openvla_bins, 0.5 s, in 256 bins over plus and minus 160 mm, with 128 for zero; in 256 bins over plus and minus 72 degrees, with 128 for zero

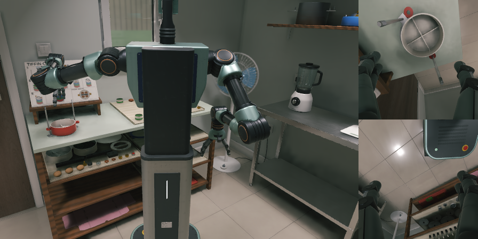R 196 183 1339, -3 93 38, -100 0 -7, 126, tips 0 -75 146, 12 74 147, -12 74 147. L -710 -113 1445, -12 93 36, 16 37 -91, 126, tips 0 73 145, 12 -72 147, -12 -72 147. Base. Camera 1465, 3 -93 -38

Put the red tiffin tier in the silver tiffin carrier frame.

128 128 128 128 128 128 255 128 128 128 128 128 128 128 128 128 134 196 146 128 148 127 255 128 139 122 128 117 122 128 117 122 128 128 128
